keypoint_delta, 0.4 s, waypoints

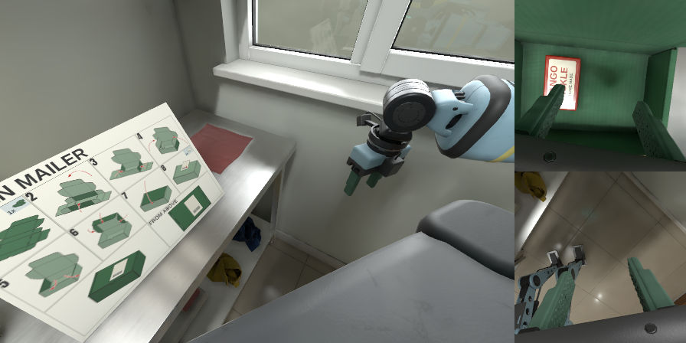R 253 370 320, -1 100 -1, 93 1 37, 60. L -649 376 -244, -24 95 19, 63 0 78, 76. Base. Head -22 45. Camera 1393, 0 71 71, 100 0 0

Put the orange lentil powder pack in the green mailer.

R500500500 L583488607539500493497501540 B500500500
